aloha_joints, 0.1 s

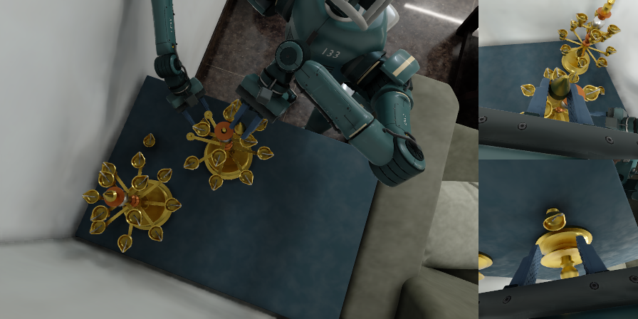R joints 106 51 -116 106 -59 48 134, 454 -126 90, 3 55 -83, -100 7 0, 54. L joints 128 26 -85 114 -100 97 90, 444 61 376, 76 6 -64, 8 -100 0, 27. Torso joints 238. Base. Camera 596 225 1120, -13 -15 -98, -74 68 0
[2.232, 0.452, -1.484, 1.984, -1.747, 1.701, 1.566, 0.25, 1.842, 0.889, -2.016, 1.853, -1.038, 0.845, 2.340, 0.49, 0.238, 0.000, 0.000, 0.000]

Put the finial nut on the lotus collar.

[2.293, 0.236, -1.612, 1.786, -1.712, 1.756, 1.750, 0.01, 1.821, 0.888, -2.056, 1.882, -1.103, 0.740, 2.431, 0.49, 0.239, 0.000, 0.000, 0.000]
